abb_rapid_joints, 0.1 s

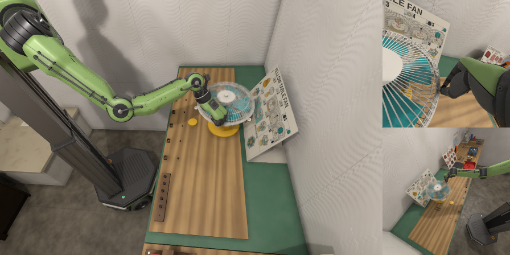R joints 24 34 73 -81 62, 540 -513 209, 3 1 -100, 32 -95 0, 0, tips 16 37 125, 16 58 125, 7 45 62, -10 43 56. Torso joints 929. Base. Camera 190 -933 887, 28 54 -79, 84 -53 -7
MoveAbsJ [24.0,34.3,73.5,-81.1,62.0], vmax, fine, tool0;
g_MoveTo 0.0;
Set_thumb [15.5,37.0,124.7];
Set_index [15.9,57.6,124.9];
Set_middle [6.7,44.8,62.5];
Set_ring [-10.1,42.7,55.8];
Set_torso [929.0];
Set_base [0.0,0.0,0.0];

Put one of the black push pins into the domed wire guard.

MoveAbsJ [23.8,34.0,72.7,-80.5,62.1], vmax, fine, tool0;
Set_thumb [18.7,65.0,112.7];
Set_index [21.7,30.6,111.4];
Set_middle [6.6,44.2,63.1];
Set_ring [-10.1,42.8,55.8];
